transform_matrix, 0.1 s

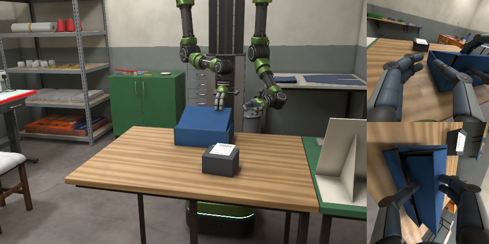R 487 35 931, 74 -4 -67, 67 -3 74, 38, tips 0 -25 145, 12 30 147, -12 29 147. L 468 182 939, 94 -34 -7, -33 -94 10, 18, tips 0 18 146, 12 -17 147, -12 -16 147. Base. Camera 1974 222 1344, -93 -23 -30, -23 97 -2
right matrix: 0.046 0.668 0.743 0.487 0.999 -0.028 -0.037 0.035 -0.004 0.744 -0.668 0.931; gripper: 0.038; thumb: 0.000 -0.025 0.145; index: 0.012 0.030 0.147; middle: -0.012 0.029 0.147
left matrix: 0.101 -0.332 0.938 0.468 0.075 -0.938 -0.340 0.182 0.992 0.104 -0.070 0.939; gripper: 0.018; thumb: 0.000 0.018 0.146; index: 0.012 -0.017 0.147; middle: -0.012 -0.016 0.147
base: 0.000 0.000 0.000

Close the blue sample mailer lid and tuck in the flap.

right matrix: 0.046 0.774 0.632 0.482 0.999 -0.034 -0.031 0.035 -0.002 0.633 -0.774 0.930; gripper: 0.037; thumb: 0.000 -0.026 0.145; index: 0.012 0.030 0.146; middle: -0.012 0.029 0.146
left matrix: 0.101 -0.332 0.938 0.469 0.075 -0.938 -0.340 0.182 0.992 0.105 -0.070 0.939; middle: -0.012 -0.017 0.147
